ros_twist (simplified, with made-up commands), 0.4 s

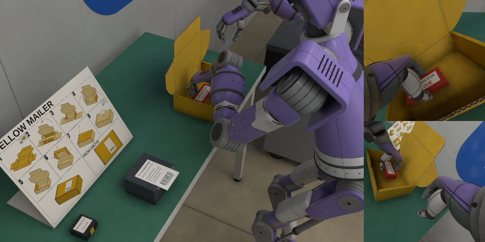R 461 -350 946, 8 7 -99, 77 63 11, 32, tips 15 24 124, 21 70 126, 4 71 125, -13 71 122. L 458 -94 839, 0 0 -100, -100 -1 0, 44, tips 14 -11 125, 21 -70 126, 4 -70 126, -13 -70 122. Base. Camera -32 990 1821, 34 -64 -69, -88 -47 -1

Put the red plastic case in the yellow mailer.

right_twist: {linear: {x: 0.000, y: 0.000, z: 0.000}, angular: {x: 0.00, y: 0.00, z: 0.00}}
right_gripper: {position: 0.033}
right_thumb: {thumb_x: 0.000, thumb_y: 0.000, thumb_z: 0.000}
right_index: {index_x: 0.000, index_y: 0.000, index_z: 0.000}
right_middle: {middle_x: 0.000, middle_y: 0.000, middle_z: 0.000}
right_ring: {ring_x: 0.000, ring_y: 0.000, ring_z: 0.000}
left_twist: {linear: {x: 0.000, y: 0.000, z: -0.033}, angular: {x: 0.00, y: 0.00, z: 0.00}}
left_gripper: {position: 0.029}
left_thumb: {thumb_x: 0.000, thumb_y: 0.000, thumb_z: 0.000}
left_index: {index_x: 0.000, index_y: 0.000, index_z: 0.000}
left_middle: {middle_x: 0.000, middle_y: 0.000, middle_z: 0.000}
left_ring: {ring_x: 0.000, ring_y: 0.000, ring_z: 0.000}
cmd_vel: {linear: {x: 0.000, y: 0.000}, angular: {z: 0.000}}
